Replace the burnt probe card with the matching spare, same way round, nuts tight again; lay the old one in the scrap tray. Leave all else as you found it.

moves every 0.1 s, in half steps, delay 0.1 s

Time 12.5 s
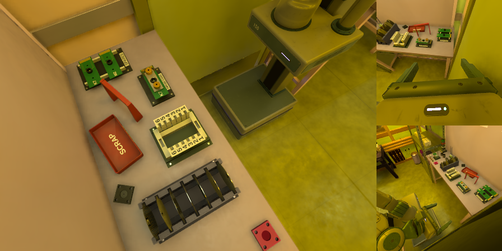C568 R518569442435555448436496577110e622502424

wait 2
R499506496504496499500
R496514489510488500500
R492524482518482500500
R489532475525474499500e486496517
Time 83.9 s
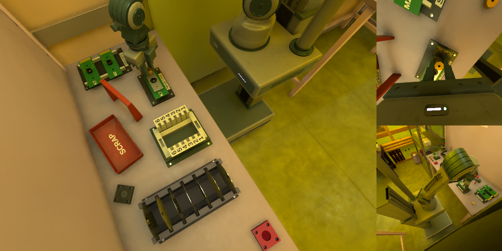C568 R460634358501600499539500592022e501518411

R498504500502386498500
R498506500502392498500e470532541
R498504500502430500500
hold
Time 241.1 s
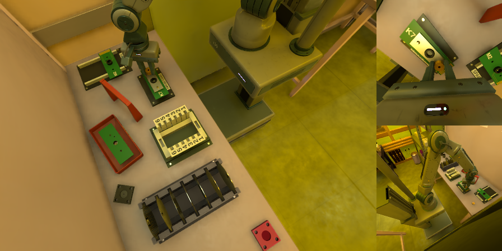C568 R460636358501600499401501513023e522515365

R502500501500534500500
R502500501500566500500
R502500501501580498500
R503500499501580498500
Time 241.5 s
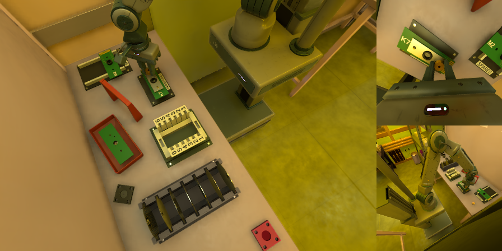C568 R460636358500600499409501542023e523515363

R503500499500578500500
R504500500500578500500
R504500500500552500500
hold
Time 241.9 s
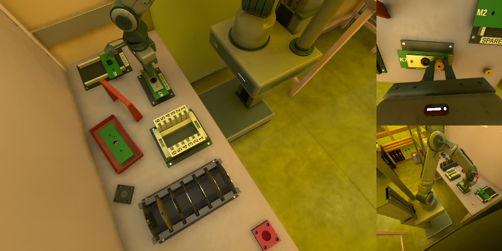C568 R460636359500600499443501582024e525517358

hold
hold
R501500498501500498515
hold
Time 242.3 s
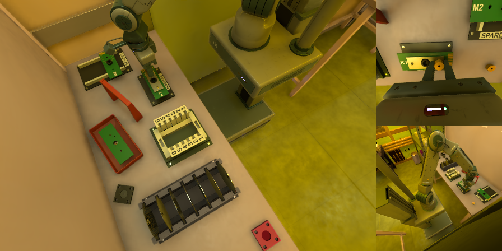C568 R460636359500600499446501584026e525518357

hold
hold
R502492501
R502474501
R498464512500488500500
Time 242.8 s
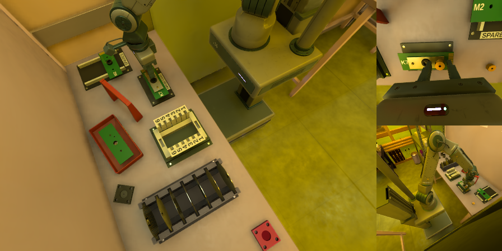C568 R460635358501600500446501584038e525518357

R491468534500468500500
R483478557500444500500
R479488580500422500500
R476496594500408500500
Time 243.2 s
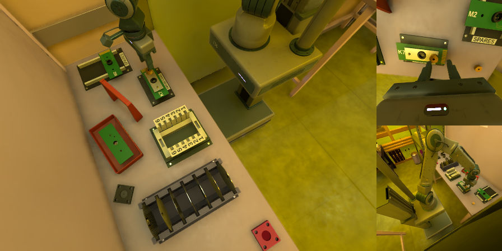C568 R458629364501600500429501571038e526514363

R474500602500400500500
R473502604500396500500
R471504603500396500500
R475518591501406498500
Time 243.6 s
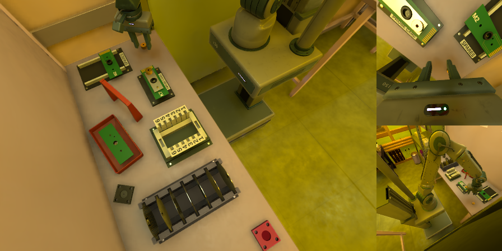C568 R453629385500600500400500508038e519511377

R481540574501424498500
R488552548500450500500
R494550524500476500500
R499534506500492500500
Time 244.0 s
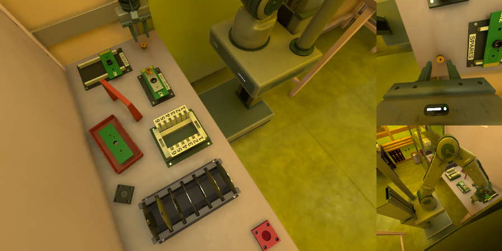C568 R448636401501600499411500455038e509514386

R500516500
hold
hold
hold
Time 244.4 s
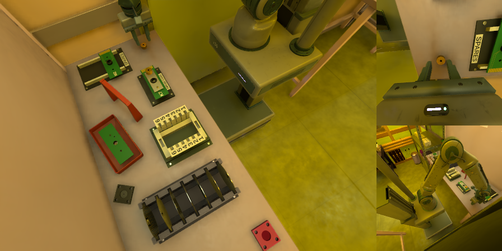C568 R448640402501600499412500452038e506516386

R496512495
R493526492
R494534494
R498530499
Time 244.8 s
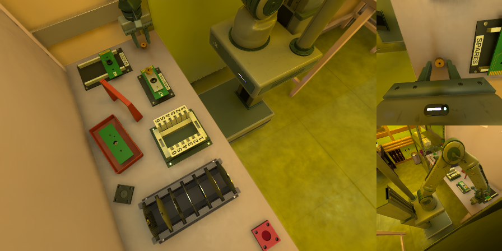C568 R447644401501600500412501452038e504518386

R500520500
R500510500
hold
hold
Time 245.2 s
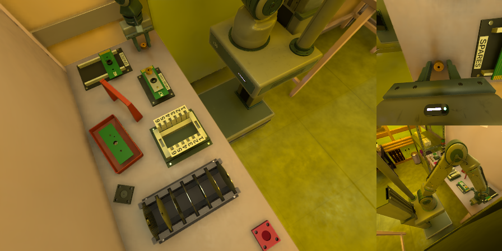C568 R447647401501600500412500452038e501520385

R500500500500500500462
hold
hold
hold
